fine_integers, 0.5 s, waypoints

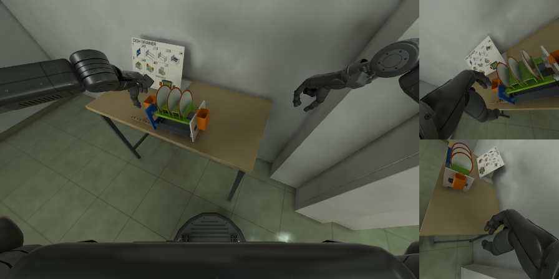R 480 -336 294, 1 0 -100, 82 58 1, 20, tips 14 29 125, 24 64 125, 6 64 125, -10 40 66, -22 39 60. L 529 263 292, 19 13 -97, -98 2 -19, 60, tips 15 -9 124, 23 -84 125, 6 -84 125, -10 -40 66, -22 -39 60. Base. Head 0 52. Camera 81 0 628, 59 0 -81, 0 -100 0
48006,-33593,29384,14416,27866,74,1965,1443,2936,12469,2372,6435,12512,591,6368,12528,-988,3984,6610,-2165,3872,5966,52891,26307,29166,-20485,20692,-609,5995,1488,-920,12433,2334,-8406,12516,643,-8424,12502,-971,-4031,6584,-2153,-3938,5968,0,0,0,7,9060

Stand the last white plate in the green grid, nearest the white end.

48003,-33585,29395,14416,27866,58,1969,1454,2942,12471,2366,6378,12578,589,6354,12537,-993,3980,6602,-2145,3870,5977,52397,27121,29211,-20024,21551,-450,5974,1524,-895,12404,2332,-8425,12516,640,-8443,12505,-971,-4030,6591,-2134,-3948,5970,14,9,1,-6,9040
